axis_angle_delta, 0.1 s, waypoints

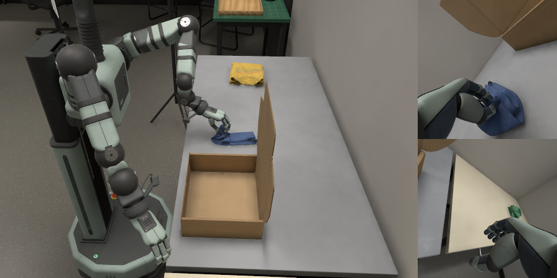R 336 -583 920, 0 1 -100, 69 -72 0, 50, tips 13 8 104, 17 70 105, 3 71 105, -11 71 102. L 495 44 819, 31 -5 -95, -93 18 -32, 5, tips 14 -35 101, 17 -51 103, 3 -55 104, -11 -54 102. Base. Camera 488 -1108 1702, -3 78 -63, 100 4 0

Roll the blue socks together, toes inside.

right position: 0.0 0.0 0.0; rotation: -0.03 0.02 1.00 0.7; gripper: 4.9; thumb: 0.0 0.1 0.0; index: 0.0 -0.1 0.0; middle: 0.0 -0.1 0.0; ring: 0.0 0.0 0.0
left position: -0.1 0.1 -0.2; rotation: 0.18 0.98 -0.01 13.1; gripper: 0.0; thumb: 0.1 -0.4 -0.1; index: 0.0 0.5 0.0; middle: 0.0 0.4 0.0; ring: 0.0 0.4 0.0
base: 0.0 0.0 0.0
